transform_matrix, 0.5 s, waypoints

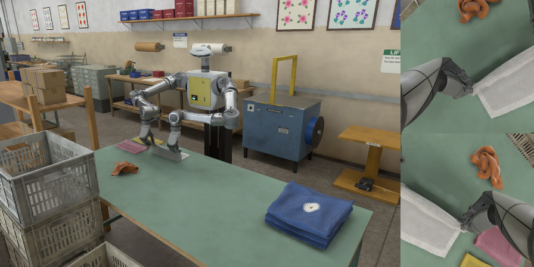R 589 -39 889, -54 -5 -84, 84 8 -54, 0, tips 17 40 135, 26 55 136, 5 54 135, -11 52 132. L 560 176 888, -54 -6 -84, -84 -8 54, 0, tips 18 -48 134, 24 -63 135, 6 -49 134, -11 -52 131. Base. Camera 1750 1410 1600, -71 -62 -33, -65 76 -1
right matrix: -0.093 0.838 -0.538 0.589 0.996 0.079 -0.048 -0.039 0.002 -0.541 -0.841 0.889; gripper: 0.000; thumb: 0.017 0.040 0.135; index: 0.026 0.055 0.136; middle: 0.005 0.054 0.135; ring: -0.011 0.052 0.132
left matrix: 0.094 -0.837 -0.539 0.560 -0.996 -0.076 -0.055 0.176 0.005 0.542 -0.841 0.888; gripper: 0.000; thumb: 0.018 -0.048 0.134; index: 0.024 -0.063 0.135; middle: 0.006 -0.049 0.134; ring: -0.011 -0.052 0.131
base: 0.000 0.000 0.000

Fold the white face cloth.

right matrix: -0.094 0.817 -0.569 0.543 0.996 0.075 -0.057 -0.042 -0.004 -0.572 -0.820 0.873; thumb: 0.022 0.076 0.119; index: 0.020 0.034 0.126; middle: 0.006 0.044 0.130
left matrix: 0.094 -0.817 -0.569 0.507 -0.996 -0.075 -0.055 0.173 0.002 0.572 -0.820 0.873; thumb: 0.021 -0.077 0.119; index: 0.022 -0.046 0.129; middle: 0.006 -0.042 0.130; ring: -0.011 -0.051 0.131
